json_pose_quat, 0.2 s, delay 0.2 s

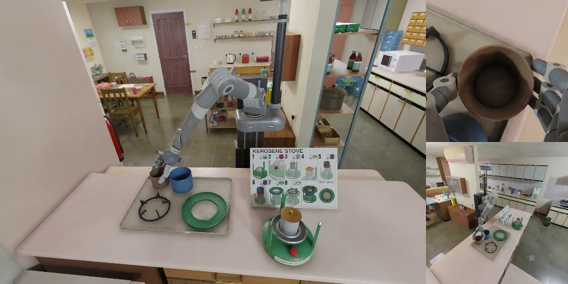R 328 -586 993, 20 -59 -78, -95 -32 0, 101, tips 0 -65 176, 30 59 178, 0 59 178, -30 58 178. Base. Camera 1284 -190 1761, -86 -6 -51, -3 100 -7
{"arm": {"position": [0.328, -0.586, 0.993], "rotation": [0.193, 0.766, -0.551, 0.268], "gripper": 0.101, "thumb": [0.000, -0.065, 0.176], "index": [0.030, 0.059, 0.178], "middle": [0.000, 0.059, 0.178], "ring": [-0.030, 0.058, 0.178]}, "base": [0.000, 0.000, 0.000]}

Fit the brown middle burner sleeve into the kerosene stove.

{"arm": {"gripper": 0.100, "index": [0.030, 0.051, 0.178], "middle": [0.000, 0.058, 0.178], "ring": [-0.030, 0.051, 0.178]}}
